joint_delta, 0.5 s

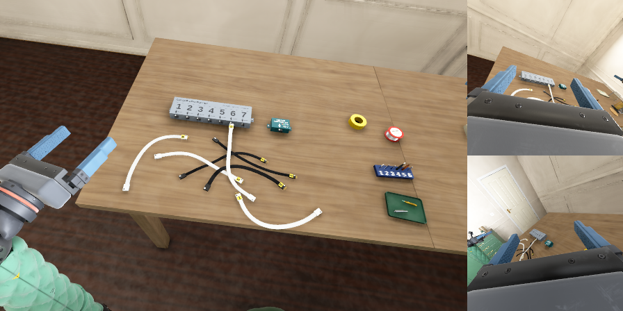R joints 17 74 11 129 -78 35 10, 639 -366 326, 70 71 -7, 67 -69 -26, 110. L joints 23 34 37 138 -103 83 14, 562 456 285, 88 -47 -7, -44 -86 25, 110. Torso joints 451. Camera 278 239 660, 53 -12 -84, -10 -99 8

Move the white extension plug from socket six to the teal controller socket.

R498500501500500500501500 L519530459497486515532437
